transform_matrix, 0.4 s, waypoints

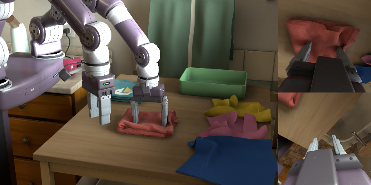R 456 -268 940, 0 0 -100, 77 -64 0, 49. L 536 -27 834, 4 0 -100, 100 0 4, 86. Base. Camera 850 -1221 1383, -26 90 -34, 96 28 -1
right matrix: 0.641 0.768 0.004 0.456 0.768 -0.641 0.003 -0.268 0.005 0.001 -1.000 0.940; gripper: 0.049
left matrix: -0.002 0.999 0.042 0.536 1.000 0.002 -0.002 -0.027 -0.002 0.042 -0.999 0.834; gripper: 0.086
base: 0.000 0.000 0.000

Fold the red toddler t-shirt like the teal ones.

left matrix: -0.002 0.999 0.046 0.545 1.000 0.003 -0.008 -0.027 -0.008 0.046 -0.999 0.833; gripper: 0.094
